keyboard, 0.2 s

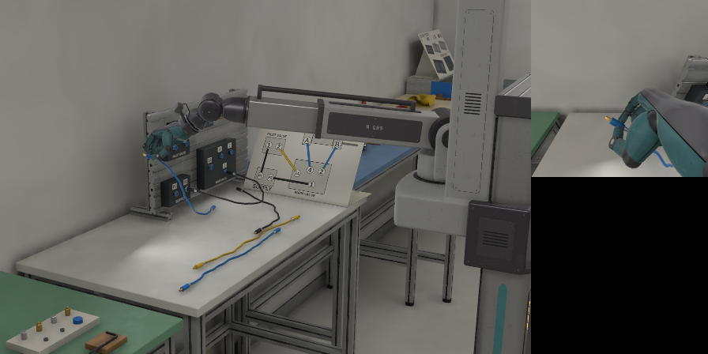R -322 550 2139, -44 80 -40, -68 -1 73, 0, tips 18 37 104, 19 56 103, 7 33 70, -8 29 64, -17 31 56. Base. Camera 809, 0 27 96, 100 0 0

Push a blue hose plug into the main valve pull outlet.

> d7 r49 s2 k1 e4 thumb 0 0 -1
